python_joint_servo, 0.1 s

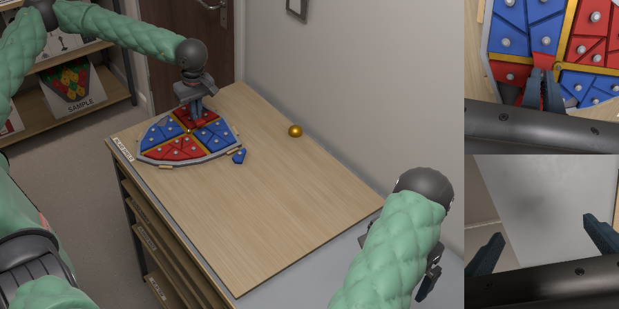R joints -7 114 14 108 114 -87 22, 622 -581 273, 0 0 -100, 0 100 0, 110. L joints 98 51 -96 116 -85 88 -31, 689 196 86, -1 -1 -100, -99 11 1, 6. Torso joints 516. Base. Camera 82 -834 1084, 42 58 -70, 81 -59 -1
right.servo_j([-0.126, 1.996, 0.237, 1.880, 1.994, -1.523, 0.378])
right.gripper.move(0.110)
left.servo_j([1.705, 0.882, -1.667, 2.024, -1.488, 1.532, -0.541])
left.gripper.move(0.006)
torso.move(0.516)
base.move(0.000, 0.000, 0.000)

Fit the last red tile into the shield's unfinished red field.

right.servo_j([-0.127, 1.994, 0.235, 1.880, 1.992, -1.522, 0.378])
left.servo_j([1.703, 0.921, -1.679, 1.945, -1.503, 1.533, -0.739])
left.gripper.move(0.000)
torso.move(0.518)
